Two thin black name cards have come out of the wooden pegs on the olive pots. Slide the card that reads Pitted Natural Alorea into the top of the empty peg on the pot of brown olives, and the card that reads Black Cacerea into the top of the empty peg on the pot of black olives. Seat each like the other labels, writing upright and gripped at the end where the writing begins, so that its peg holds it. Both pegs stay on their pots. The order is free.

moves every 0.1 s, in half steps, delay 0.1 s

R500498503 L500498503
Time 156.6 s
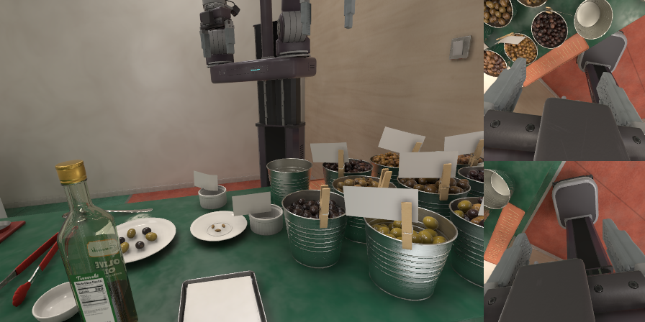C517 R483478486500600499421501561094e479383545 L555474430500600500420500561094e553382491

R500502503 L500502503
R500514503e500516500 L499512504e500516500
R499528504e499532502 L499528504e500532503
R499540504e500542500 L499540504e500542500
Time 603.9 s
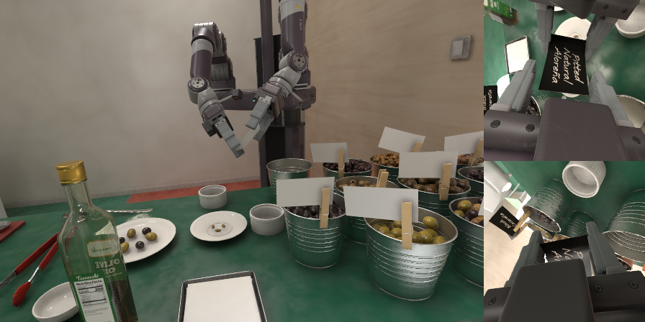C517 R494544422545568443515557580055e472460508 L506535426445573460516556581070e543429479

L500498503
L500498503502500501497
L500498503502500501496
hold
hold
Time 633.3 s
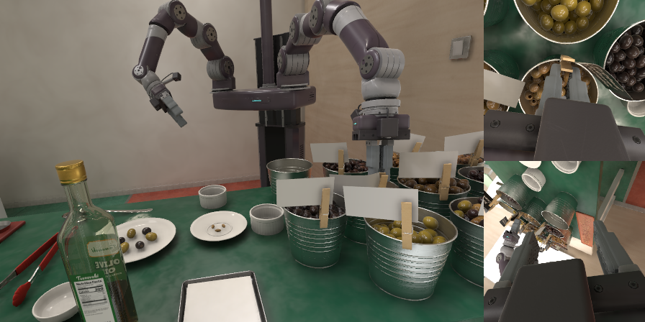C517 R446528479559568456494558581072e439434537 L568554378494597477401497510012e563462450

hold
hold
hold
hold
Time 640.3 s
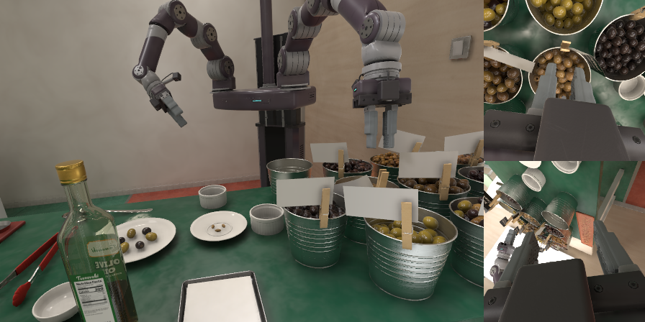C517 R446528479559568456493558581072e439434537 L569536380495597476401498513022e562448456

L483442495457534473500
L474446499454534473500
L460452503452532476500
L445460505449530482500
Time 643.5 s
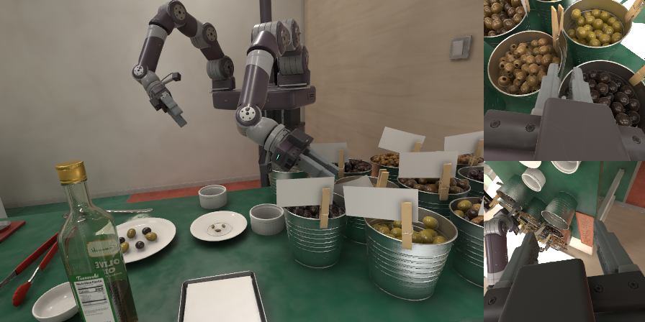C517 R446528479559568456494558581072e439434537 L548554383574552457439523424017e522474454

L519512490
L519512493
L518510492
L518508492
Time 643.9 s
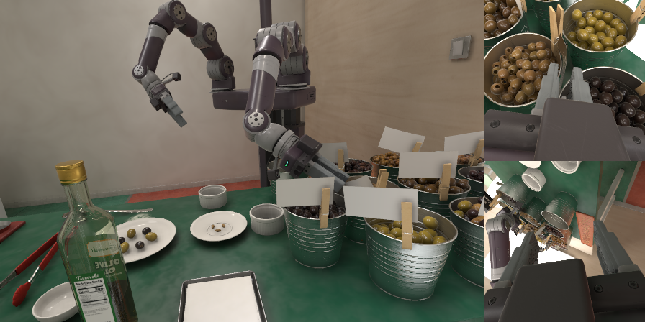C517 R446528479559568456494558581072e439434537 L552557381574552456439523424017e525477452

L517508493
L510504495
L503500500
hold
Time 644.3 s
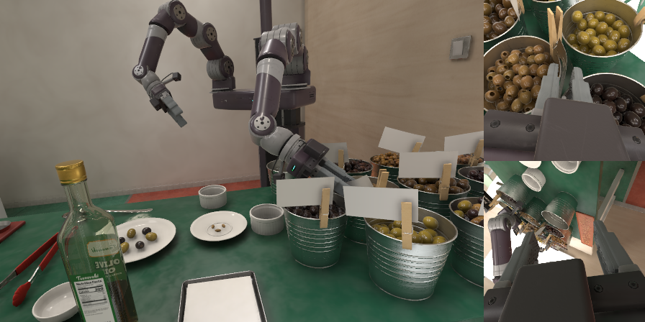C517 R446528479559568456494558581072e439434537 L555559379574552456439523424017e527479451

L500496503500500500483
hold
L500498503
hold
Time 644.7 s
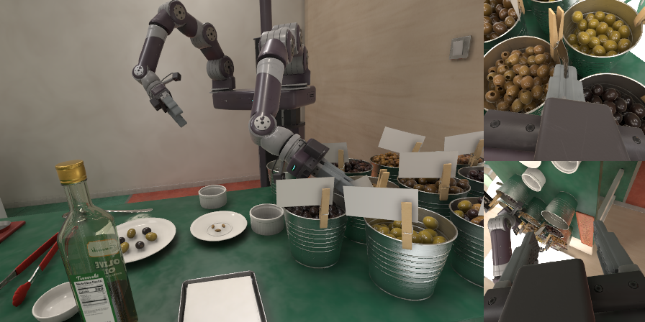C517 R446528479559568456494558581072e439434537 L555558379574552456439523424004e527479451

hold
hold
hold
hold
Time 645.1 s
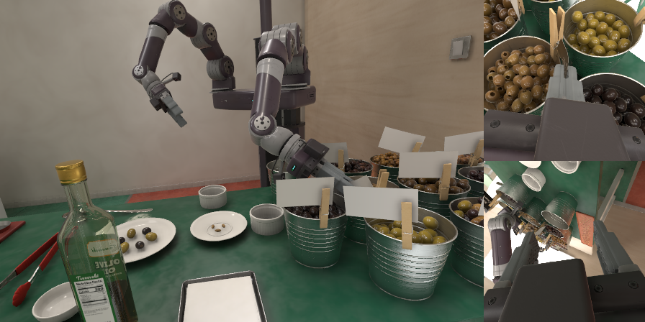C517 R446528479559568456494558581072e439434537 L555558379574552456439523424003e527479451

hold
hold
L497496503500502500500
L495496503
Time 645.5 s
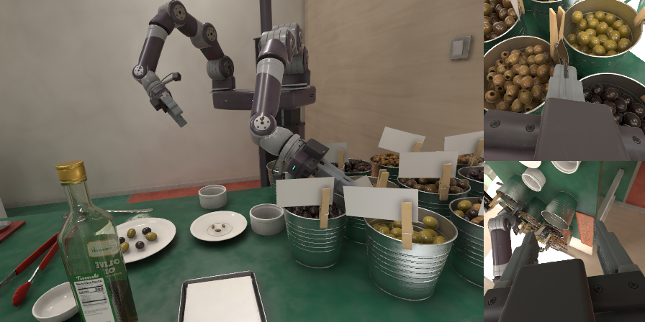C517 R446528479559568456494558581072e439434537 L555558379574552456439523424003e527480451

L493492505500504500500
L493490505500504500500
L493490505500504500500
L493490505498506499500
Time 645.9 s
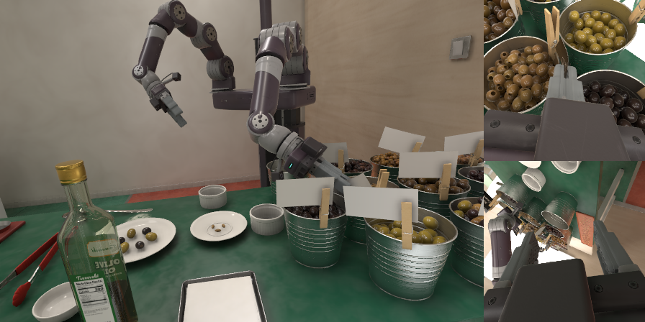C517 R446528479559568456494558581072e439434537 L553557380572552454437523426003e526478452

L493486505498506499500
L493484505500504500500
L495488503
hold
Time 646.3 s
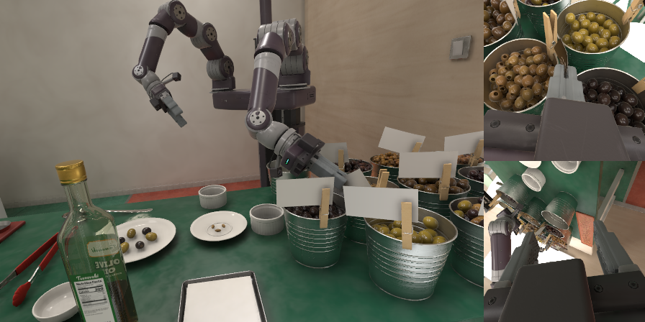C517 R446528479559568456494558581072e439434537 L551555380571551451434523428003e526475453

hold
hold
hold
L497486503500504500500
L493474502500506500500
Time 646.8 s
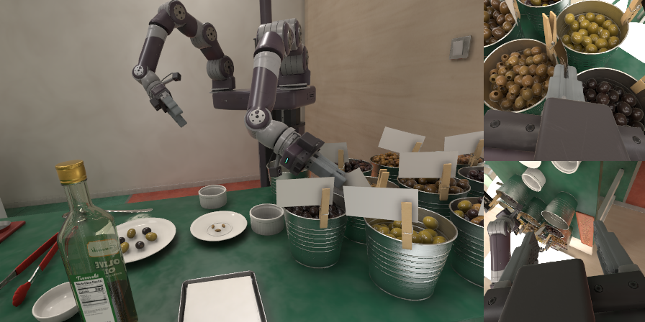C517 R446528479559568456494558581072e439434537 L551555380571551451434523428003e525474453

L490464502499504502500
L490456499500504503500
L494448495505498510500
L499442492511492518500
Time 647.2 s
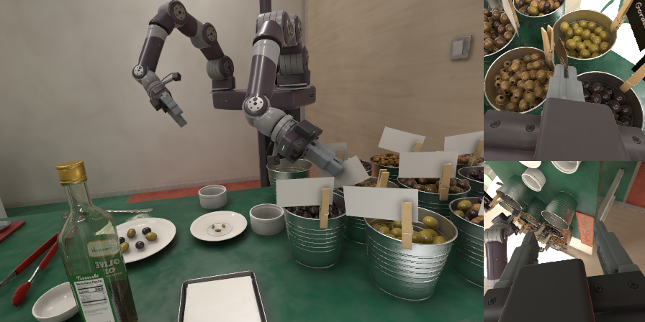C517 R446528479559568456494558581072e439434537 L549547380568553449431522431003e525467454

L508444488516486524500
L518450486517484529500
L526462486519484530500
L530470487517484529500
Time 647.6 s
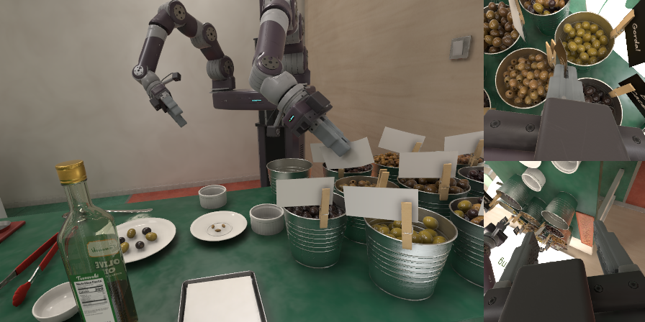C517 R446528479559568456494558581072e439434537 L551536376561570462434517427003e530457454

L535480488517484526500
L536490489516486524500
L529498494513490519500
L520502499508494512500
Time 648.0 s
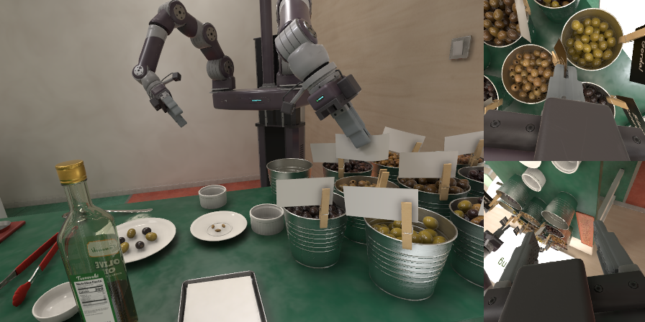C517 R446528479559568456494558581072e439434537 L559533373549584478439514422003e539457450

hold
L502500504
hold
hold
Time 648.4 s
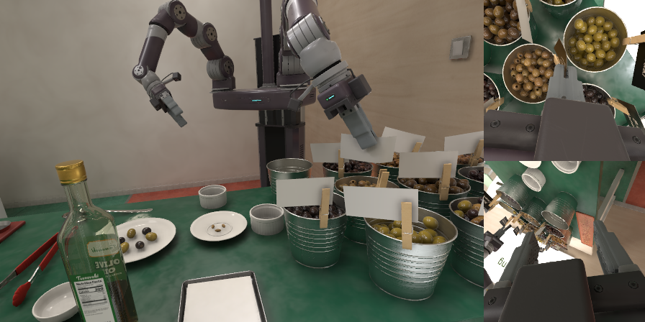C517 R446528479559568456494558581072e439434537 L561533373546587481440514421003e542459449

L500506500497496503500
L501514498496494505500
L502518501497496503500
L502518504499498502500
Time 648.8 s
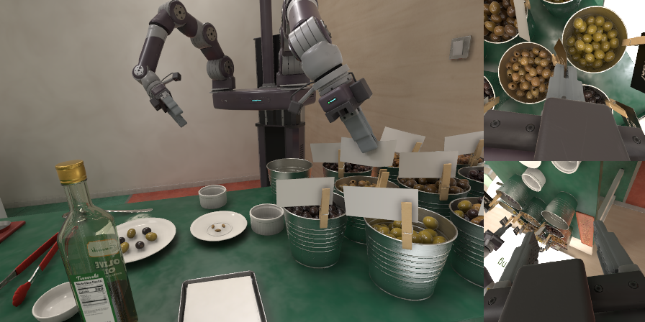C517 R446528479559568456494558581072e439434537 L561536373545587480442512419003e542460448

L500516506
L499514507
L498514506
L499512504
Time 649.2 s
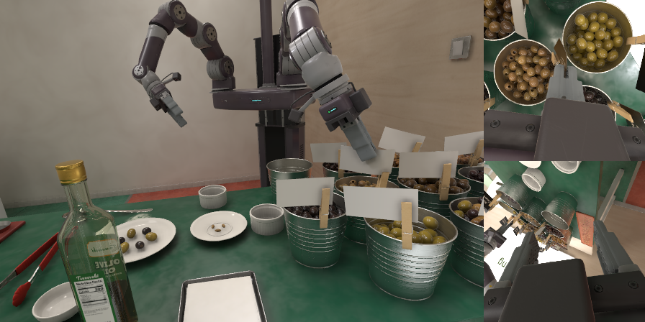C517 R446528479559568456494558581072e439434537 L561540373545587480443511419003e542462448

L500508503
hold
hold
hold
L500500506
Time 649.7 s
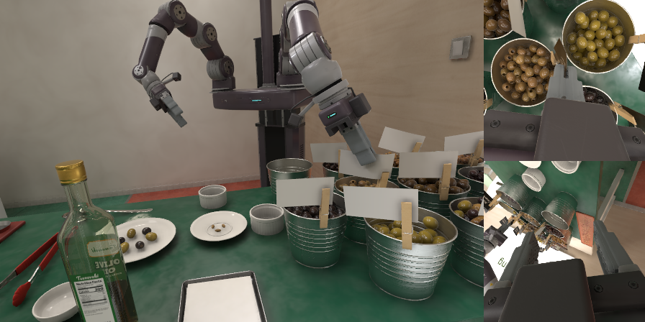C517 R446528479559568456494558581072e439434537 L561542373545587480443511419003e542463448

L500504506
L499508504
L499508504
L499506504
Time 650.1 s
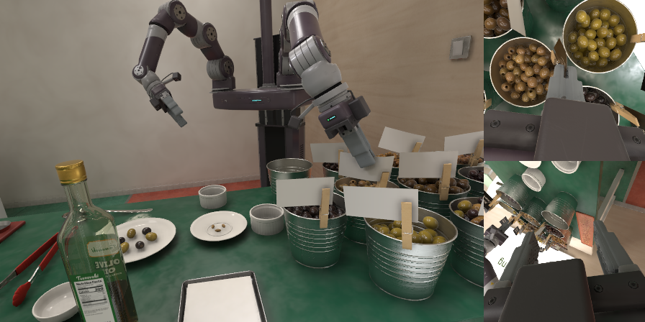C517 R446528479559568456494558581072e439434537 L561543373545587480443511419003e542464448

L500506506
L500508506
L500506506
L499502504500500500500
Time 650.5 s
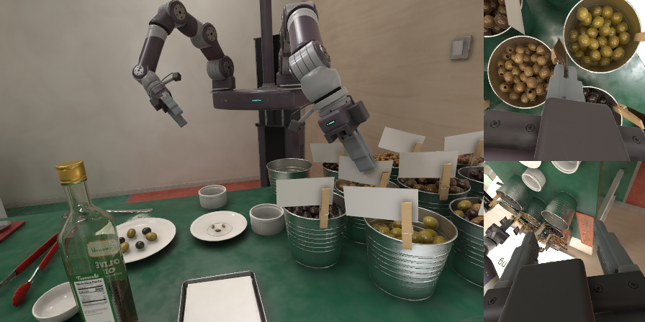C517 R446528479559568456494558581072e439434537 L561546374545587481443511419003e542465447

hold
hold
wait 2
L500498503500500500519
hold
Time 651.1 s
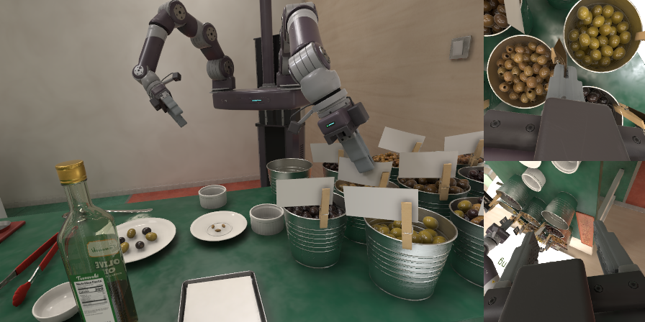C517 R446528479559568456494558581072e439434537 L560546374545587481442512419003e542465447

hold
hold
hold
hold
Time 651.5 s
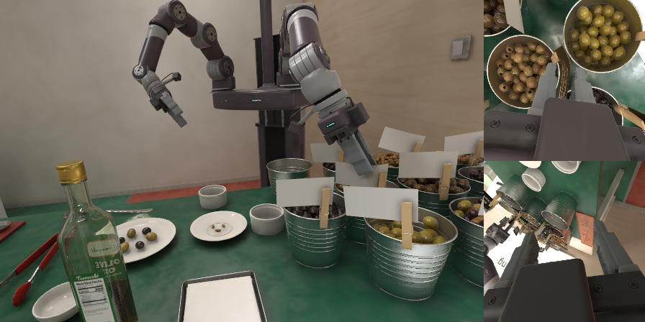C517 R446528479559568456494558581072e439434537 L561546374545587481442512419022e542465447

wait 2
L500482500
L500466497
L498460496
L501468496
